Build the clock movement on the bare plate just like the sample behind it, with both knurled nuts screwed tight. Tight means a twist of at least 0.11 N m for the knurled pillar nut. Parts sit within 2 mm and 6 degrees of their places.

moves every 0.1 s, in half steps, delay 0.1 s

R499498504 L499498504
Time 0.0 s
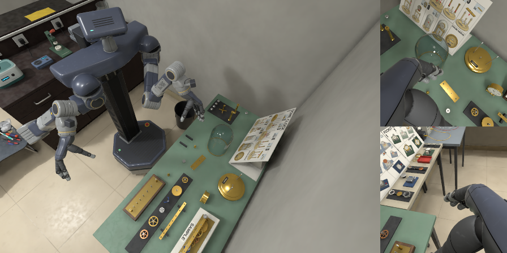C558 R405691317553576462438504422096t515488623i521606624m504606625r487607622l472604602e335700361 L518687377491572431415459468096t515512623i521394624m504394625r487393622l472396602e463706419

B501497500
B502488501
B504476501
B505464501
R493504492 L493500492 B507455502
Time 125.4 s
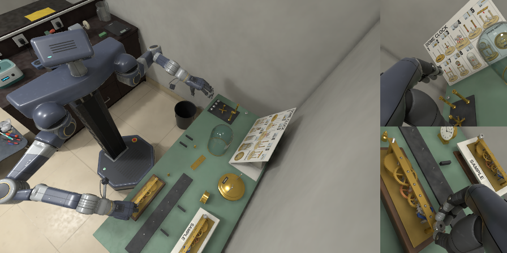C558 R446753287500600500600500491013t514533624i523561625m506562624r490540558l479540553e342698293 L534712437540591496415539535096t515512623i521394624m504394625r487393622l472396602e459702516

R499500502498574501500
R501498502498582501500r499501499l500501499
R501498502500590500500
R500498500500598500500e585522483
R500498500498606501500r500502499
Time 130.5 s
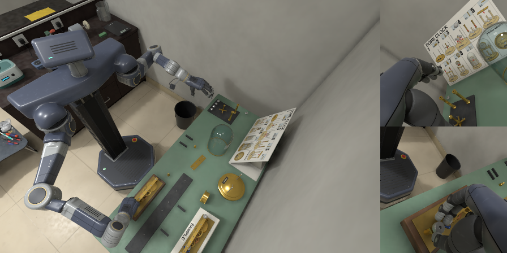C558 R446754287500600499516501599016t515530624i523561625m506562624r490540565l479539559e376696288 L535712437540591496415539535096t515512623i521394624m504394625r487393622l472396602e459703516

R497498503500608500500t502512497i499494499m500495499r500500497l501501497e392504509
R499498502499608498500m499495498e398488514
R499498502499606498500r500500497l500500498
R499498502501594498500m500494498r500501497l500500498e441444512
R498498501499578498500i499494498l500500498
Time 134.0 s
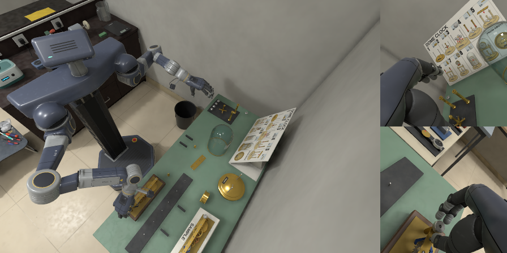C558 R446754287500600500462500407022t515528624i524564625m506565625r490542557l478541551e390672292 L535712437540591496415539535096t515512623i521394624m504394625r487393622l472396602e459702516

R498500501500392500500r500497504l500500504e389520479
R498500501502392499500m500501500r500498504l500499504e374538484
R498498499501392498500l501499504
R498498499499404496500
R498498501499420498500r500501502
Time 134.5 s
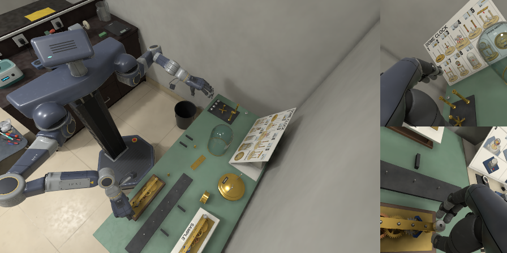C558 R446754287499600500558501419023t515527624i524566625m506566625r490539564l478539558e362674289 L534712437540591496415539535096t515512623i521394624m504394625r487393622l472396602e459702516

R500500500502430499500
R499498498501436498500l500500501e461502510
R499498498501442498500e466512506
R499498498499444498500
R499498496499444498500
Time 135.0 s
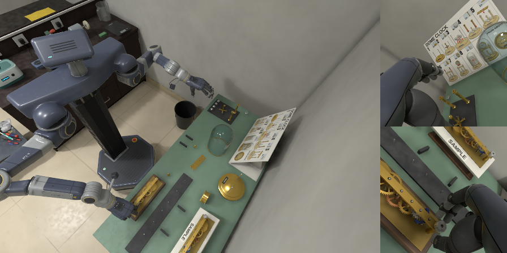C558 R446754287500600500595500468023t515527624i524566625m506566625r490540566l478539560e349673292 L535712437540591496415539535096t515512623i521394624m504394625r487393622l472396602e459703516

R499498498500442500500e482568497
R498500501500438500500
R499500502500434500500
R498498501499426498500e525558493
R498500501500410500500
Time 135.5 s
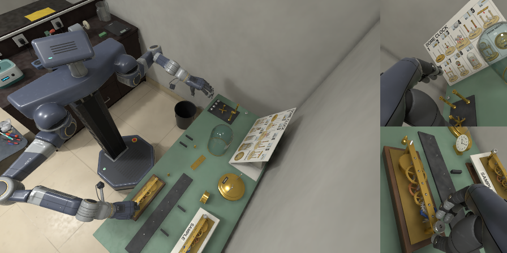C558 R446754287500600500597500525024t515527624i524566625m506566625r490540566l478539560e346689291 L535712437540591496415539535096t515512623i521394624m504394625r487393622l472396602e460703516

R498500501498396501500e581532484
R501500502498390501500
R501498502500390500500e614502491
R499500502500390500500
R498498501498408501500
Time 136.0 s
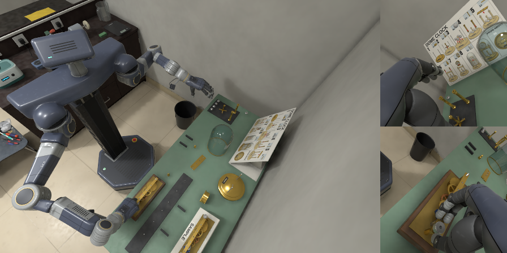C558 R446754287501600501534499594024t515527624i524566625m506566625r490540566l478539560e367697288 L535712437540591496415539535096t515512623i521394624m504394625r487393622l472396602e459702516

R498500501498450501500
R498498499499484502500e523514506
R496500499t500504500i500496500m500497500
R498500501498502501500t500505500m500496500e502514501
R500500500498504501500t500505500i500496500m500496500e499512502
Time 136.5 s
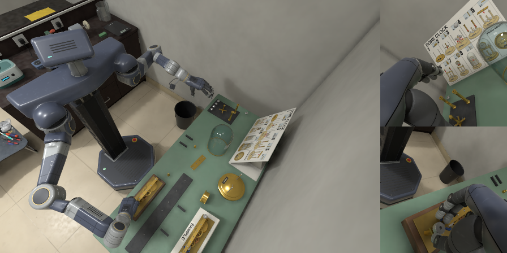C558 R446754287500600500503500600019t515529625i524563625m506564625r490540566l478539560e380699289 L534712437540591496415539535096t515512623i521394624m504394625r487393622l472396602e459703516

R498500501500506500500t500501500i500501500m500501500e498506501
R498498501500512500500t500505498i500499499m500500499r500500499l501500499
R497500503498548501500t501510497i499497499m500497499r500500497l501500497
R497500503500586500500t501514495i499494498m500494498e410518498
R496498501500606500500i499495499r500500497l501500497
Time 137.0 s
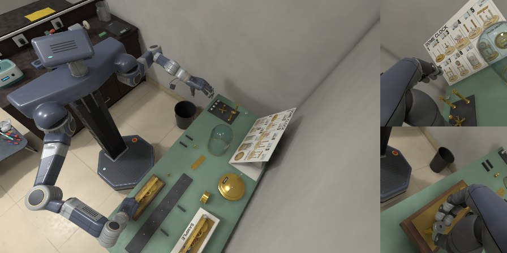C558 R446754287500600500538500593014t514532624i523561625m506561624r490540563l479539557e369702289 L535712437540591496415539535096t515512623i521394624m504394625r487393622l472396602e459703516

R497498503500610500500r500500497l501501497
R499498502499608498500t503512497i499495499e401506517
R499498502499604498500m499495498r500500497l500500498
R501498502501594498500l500500498
R501498502501582498500i499494498r500501497l500500498
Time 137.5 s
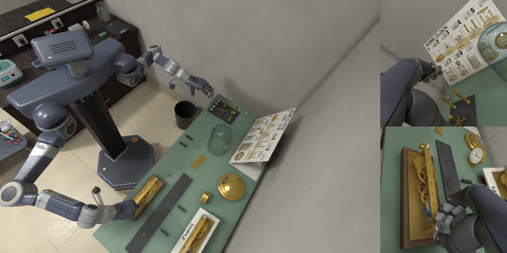C558 R446754287499600500596501529013t514533624i523561625m506562624r490540560l479540554e349703292 L534712437540591496415539535096t515512623i521394624m504394625r487393622l472396602e459703516

R501498502499576498500
R498498501500574500500t503513496i499494498m500495498l500501499
R498498501500574500500
R498500501500574500500r500501499l500501499
R498500501500580500500
